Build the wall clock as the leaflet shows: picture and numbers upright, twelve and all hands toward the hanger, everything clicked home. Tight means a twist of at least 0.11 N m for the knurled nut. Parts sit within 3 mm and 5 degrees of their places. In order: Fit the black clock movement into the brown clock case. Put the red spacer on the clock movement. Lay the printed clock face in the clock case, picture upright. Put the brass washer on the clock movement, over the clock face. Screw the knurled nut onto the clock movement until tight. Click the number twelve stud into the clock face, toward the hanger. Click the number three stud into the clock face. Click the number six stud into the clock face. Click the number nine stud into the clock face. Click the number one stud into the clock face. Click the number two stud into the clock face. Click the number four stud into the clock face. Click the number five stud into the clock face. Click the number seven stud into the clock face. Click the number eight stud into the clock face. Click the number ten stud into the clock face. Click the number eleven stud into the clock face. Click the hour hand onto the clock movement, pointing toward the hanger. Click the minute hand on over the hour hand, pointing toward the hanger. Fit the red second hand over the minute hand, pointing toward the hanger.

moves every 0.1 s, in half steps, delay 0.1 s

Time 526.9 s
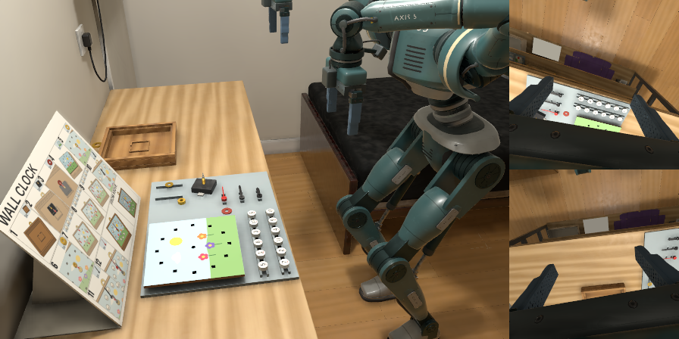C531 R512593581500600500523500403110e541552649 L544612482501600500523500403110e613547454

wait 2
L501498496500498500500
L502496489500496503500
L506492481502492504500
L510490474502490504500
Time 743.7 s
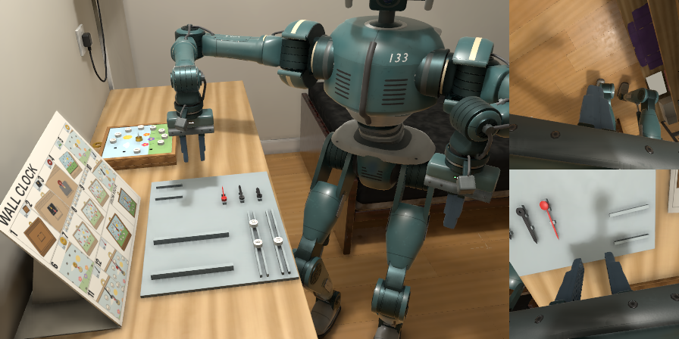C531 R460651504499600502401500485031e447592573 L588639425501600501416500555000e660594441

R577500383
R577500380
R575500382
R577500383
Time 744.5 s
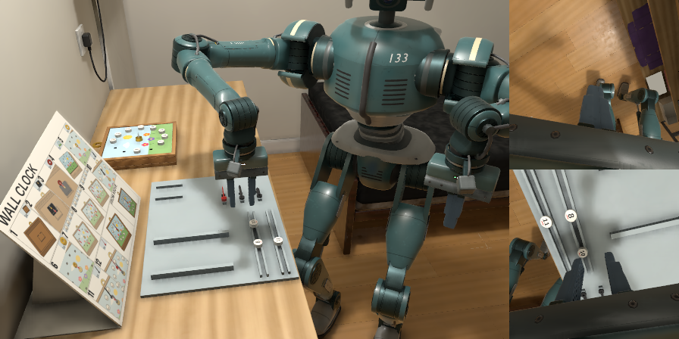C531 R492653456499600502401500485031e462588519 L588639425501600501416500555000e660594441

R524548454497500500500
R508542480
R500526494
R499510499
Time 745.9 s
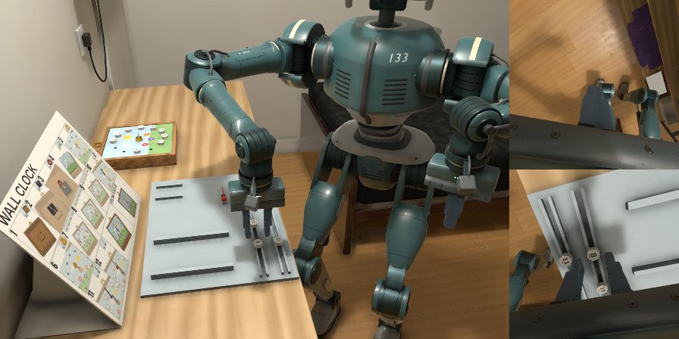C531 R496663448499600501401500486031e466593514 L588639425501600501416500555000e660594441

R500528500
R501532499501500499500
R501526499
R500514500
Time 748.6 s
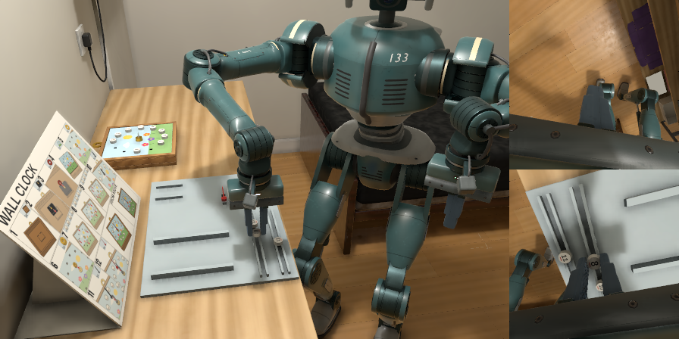C531 R494658451500600501401500486018e463591517 L588639425501600501416500555000e660594441

R434450588
R420472603
R416488607e449496622
R413498610e459504626
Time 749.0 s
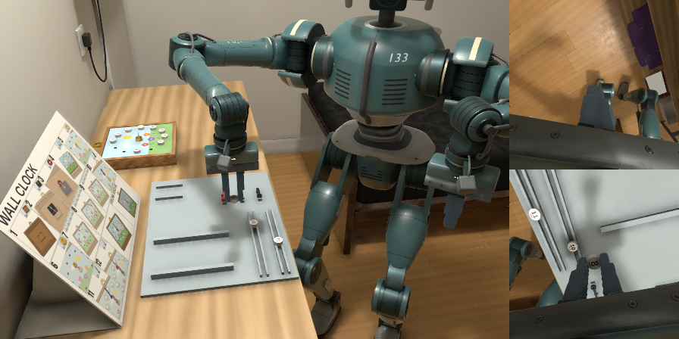C531 R479651471500600501401500486018e452588539 L588639425501600501416500555000e660594441

R414500612e470508628
R414502612
R416502610
R413502610
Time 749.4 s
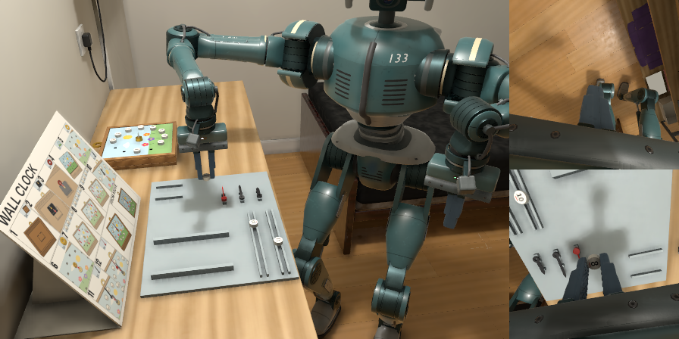C531 R461651494500600501401500486018e447591567 L588639425501600501416500555000e660594441

R414502612
R414502612
R414500609
R414500609
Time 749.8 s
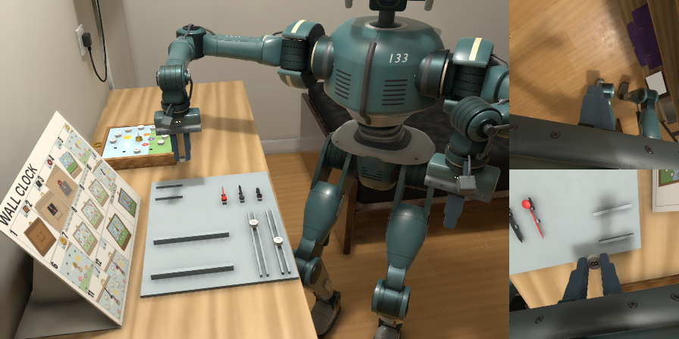C531 R444651517500600501401501486018e451598591 L588639425501600501416500555000e660594441

R416502610
R416506610
R417510606
R427518593e530522541
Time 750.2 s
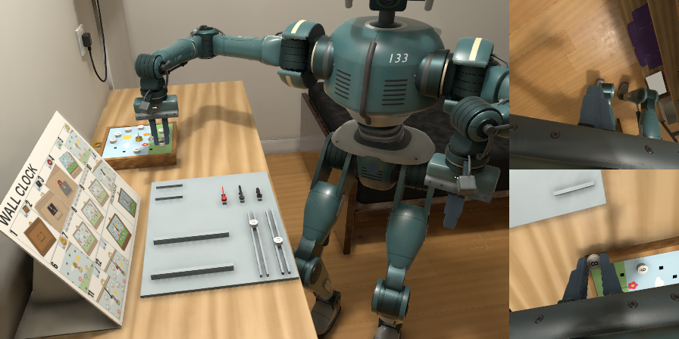C531 R426652540501600501401501486018e459602606 L588639425501600501416500555000e660594441

R440528576
R463534545
R482536522
R495522506
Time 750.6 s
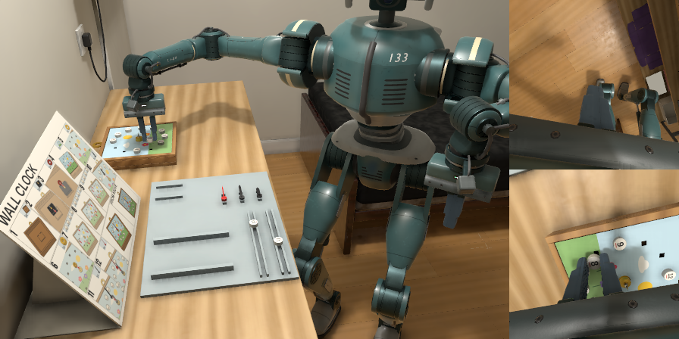C531 R418658551500600502401501486018e462605610 L588639425501600501416500555000e660594441

R499508501
hold
hold
R500506500
R500514500
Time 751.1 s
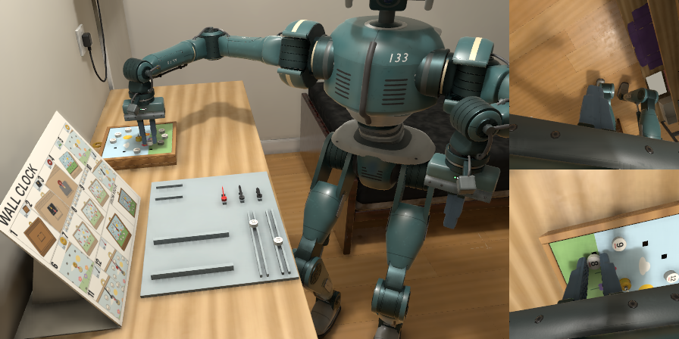C531 R417660551500600502401500486018e462605610 L588639425501600501416500555000e660594441

R500518500
R499514499
R500510500
R500506500499500501500
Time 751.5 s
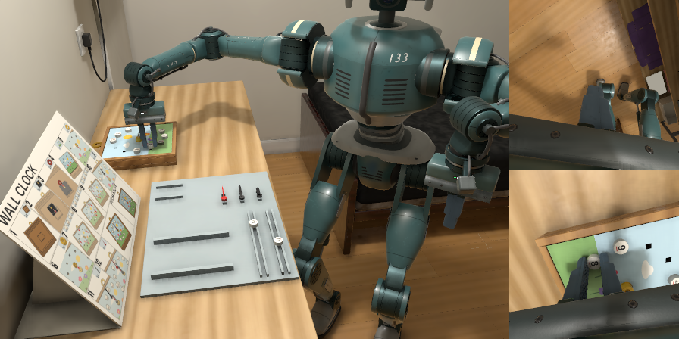C531 R417663551500600502401501486018e462604610 L588639425501600501416500555000e660594441

R500504500
hold
hold
hold
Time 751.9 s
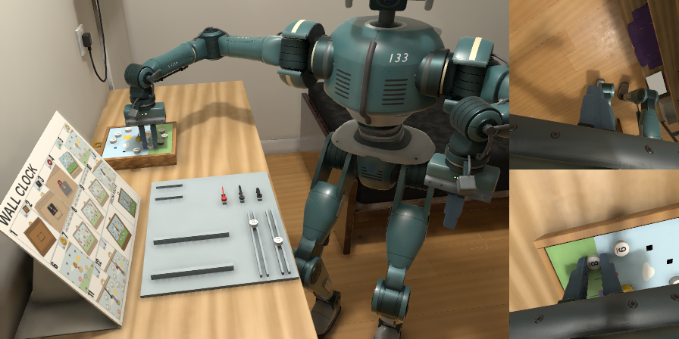C531 R417663551500600501401500486018e462605611 L588639425501600501416500555000e660594441

R500506500
R500512500
R500516500
R500520500
R500522500
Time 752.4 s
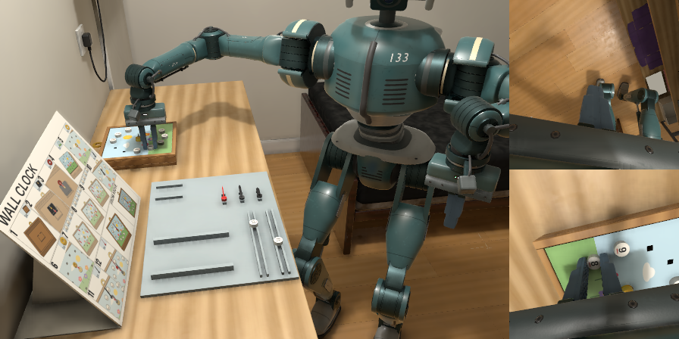C531 R417664551499600501401499486018e462604610 L588639425500600501416500555000e660594441

hold
hold
hold
R500512503
R500504503
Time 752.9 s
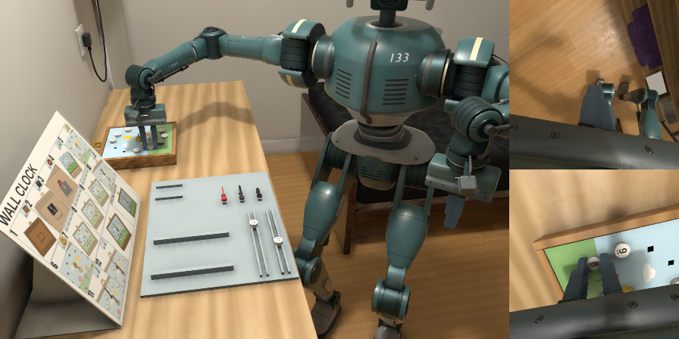C531 R417664551499600501401499486018e462604610 L589639425500600501416500555000e660594441

R500502500
R500498500
hold
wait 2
R500498500500500500513
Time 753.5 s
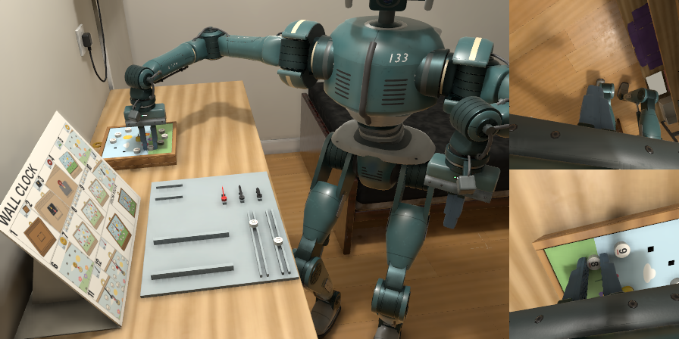C531 R417664551500600501401500486018e462604611 L588639425501600501416500555000e660594441

hold
hold
hold
hold
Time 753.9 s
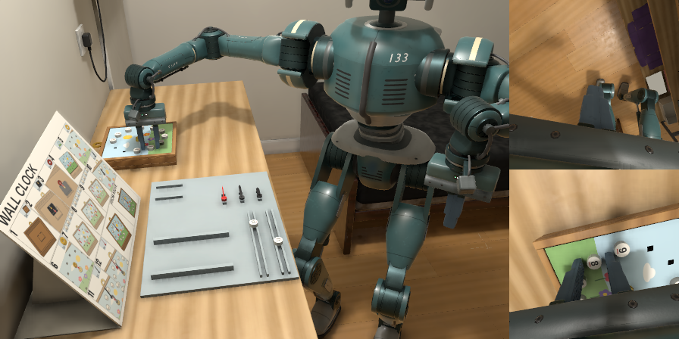C531 R417664551500600501401500486031e462604611 L588639425501600501416500555000e660594441

hold
R500484500
R503466497
R521452481
R540448458
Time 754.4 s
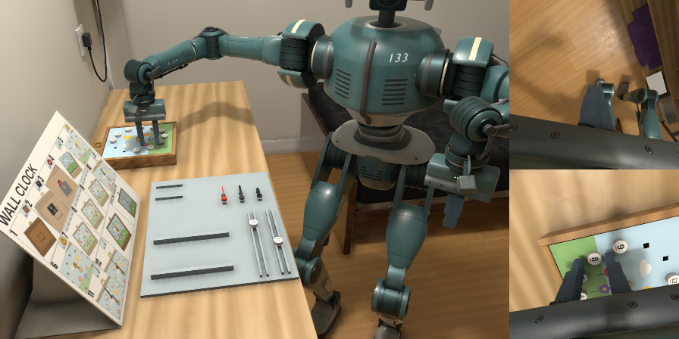C531 R419658550500600501401500486031e462604610 L588639425501600501416500555000e660594441

R563456430
R579470413
R589486402
R592496399
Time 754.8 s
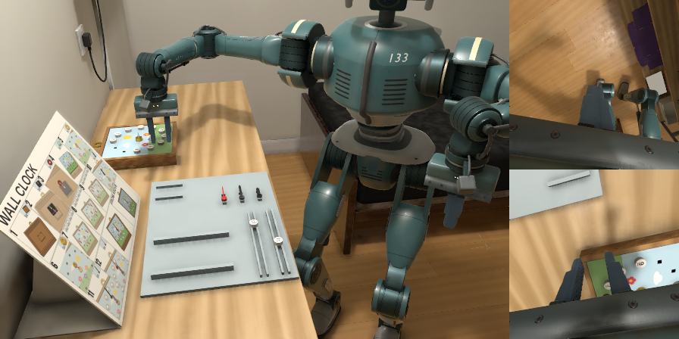C531 R434651533499600501401499486031e457601603 L588639425501600501416500555000e660594441

R590500398
R590500398e466472413
R590500398e469468402
R592500399e474464396
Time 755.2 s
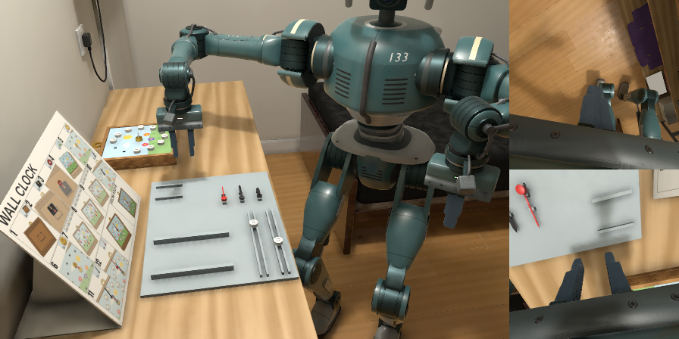C531 R453651511499600501401499486031e450595585 L588639425501600501416500555000e660594441

R592500399
R592498399
R592500399
R590502398e513478372
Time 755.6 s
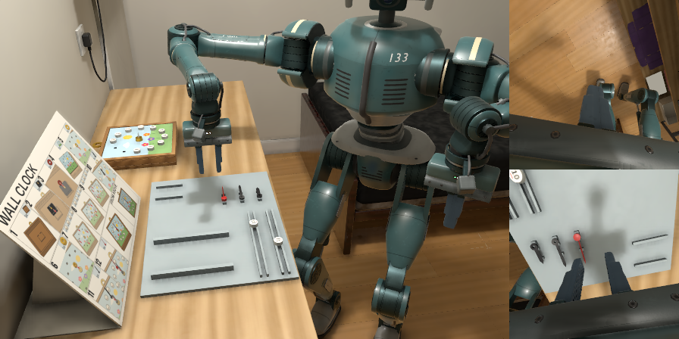C531 R470651493499600501401499486031e447590566 L588639425501600501416500555000e660594441

R590508398e524482372
R586516402e534492376
R572532420e535504398
R555544439
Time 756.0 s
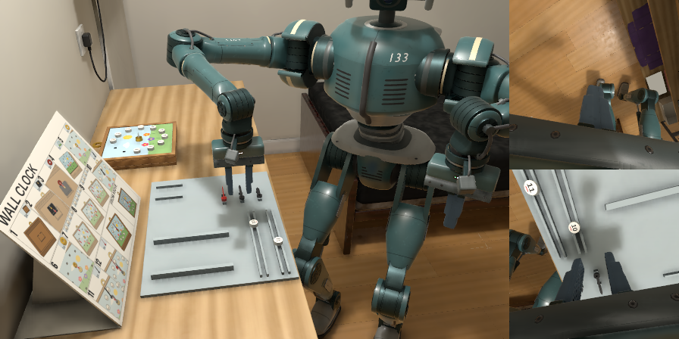C531 R490655470499600502401499486031e454587534 L588639425501600501416500555000e660594441

R531548464
R511540483
R500524494
hold
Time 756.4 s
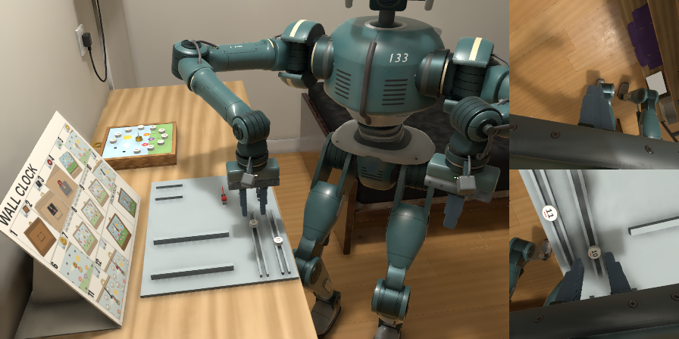C531 R494663465499600501401500486031e457591527 L588639425501600501416500555000e660594441

hold
R499500501
R499502501
R499514501
R500528500501498499500
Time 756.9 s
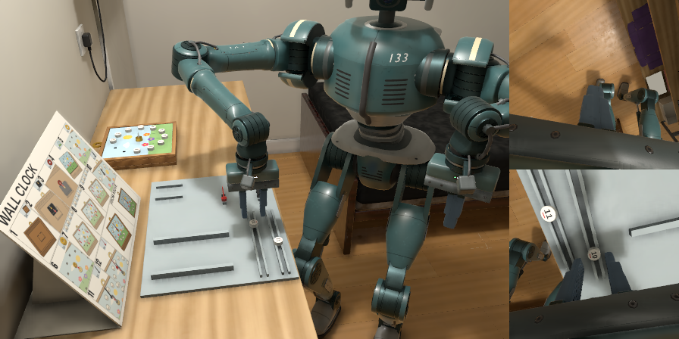C531 R494663465500600501401500486031e456592527 L588639425501600501416500555000e660594441

R500530500
R500526500
R500514500
R500506500
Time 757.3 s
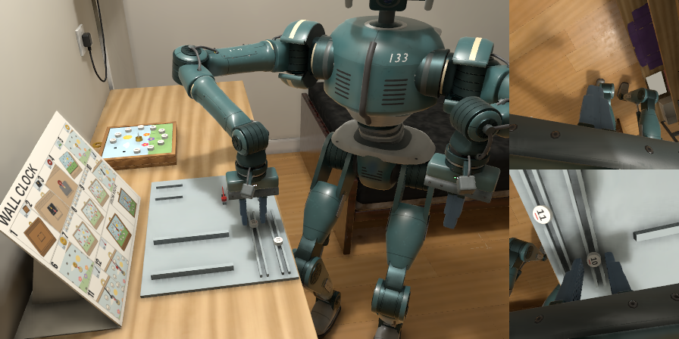C531 R494669466500600502401500485031e457594527 L588639425501600501416500555000e660594441

hold
hold
R500500500500500500469
hold
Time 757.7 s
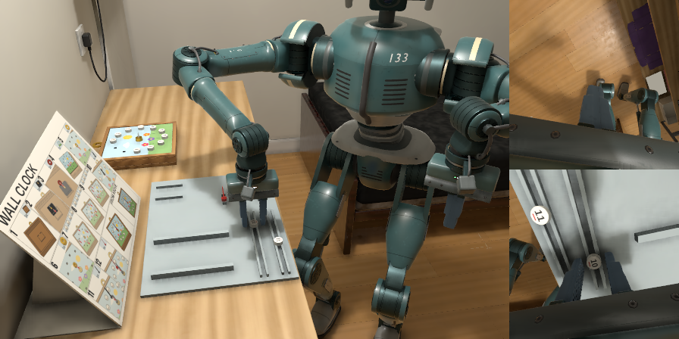C531 R494669466500600501401500485027e457594527 L588639425501600501416500555000e660594441

hold
hold
hold
hold
R500484500
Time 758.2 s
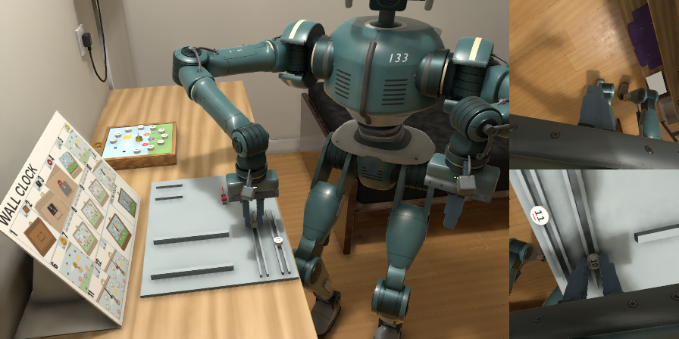C531 R494669465500600501401500485018e457594527 L588639425501600501416500555000e660594441

R499464501
R488442510
R472430524
R444434549
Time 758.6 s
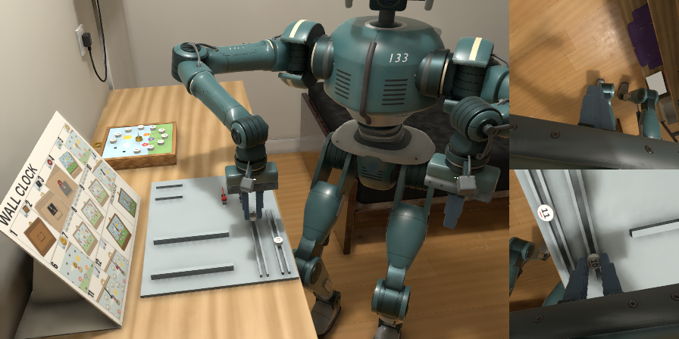C531 R492661467500600501401500485018e455590531 L588639425501600501416500555000e660594441

R420448570
R402470584e467494614
R398488588e475502617
R398498588
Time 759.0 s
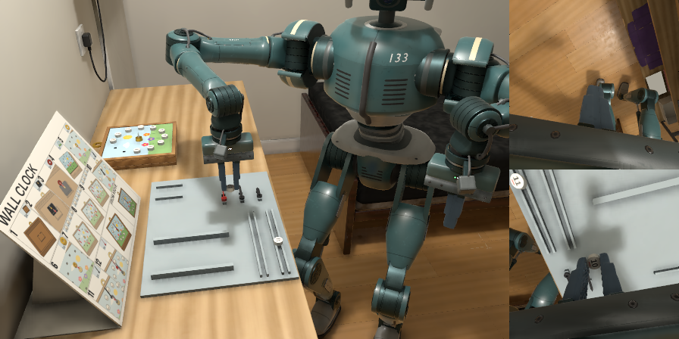C531 R475651482500600501401500485018e448588554 L588639425501600501416500555000e660594441

R398500588
R398500588
R395500588
R395500588
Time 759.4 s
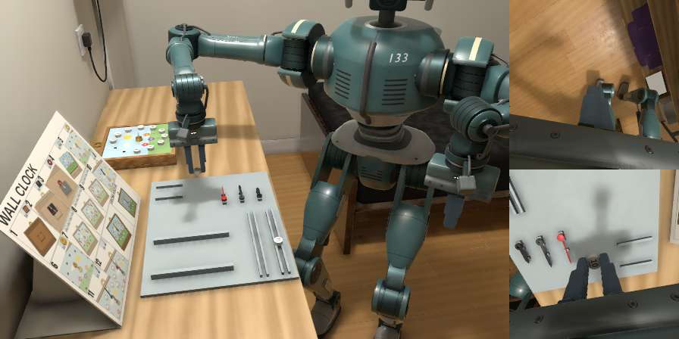C531 R454651500501600501401501485018e448593577 L588639425501600501416500555000e660594441

R397500590
R398500588
R397500587
R397502587
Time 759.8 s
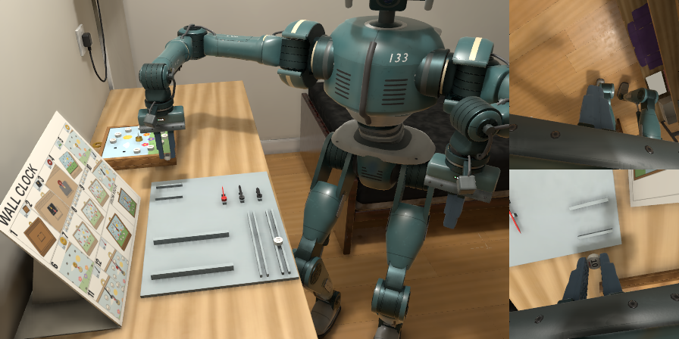C531 R432651519501600501401501485018e452598592 L588639425501600501416500555000e660594441

R398502588
R398504588
R401510585
R413520572
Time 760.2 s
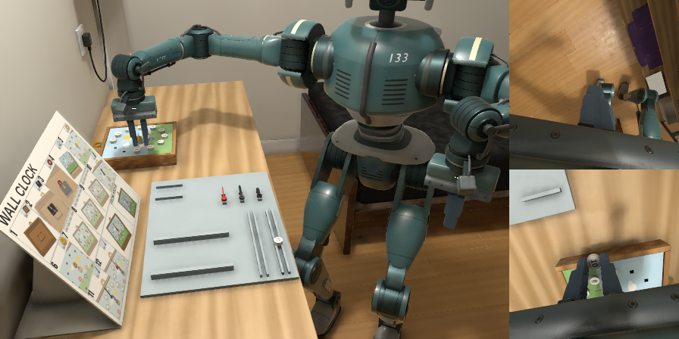C531 R411652538501600501401501485018e454600598 L588639425501600501416500555000e660594441

R430528557
R456534535
R479534513
R494522503
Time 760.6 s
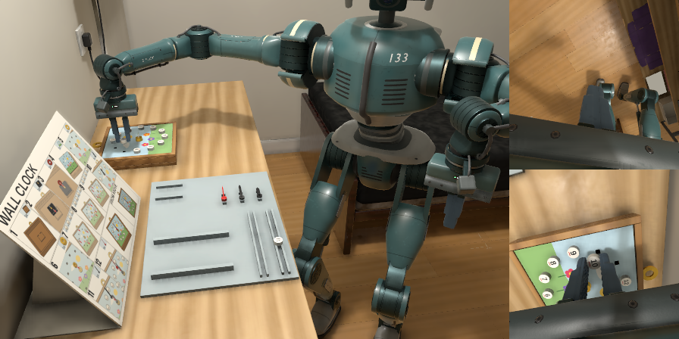C531 R399658549501600502401501485018e454600597 L588639425501600501416500555000e660594441

R499508499
hold
hold
hold
R500506500500502500500
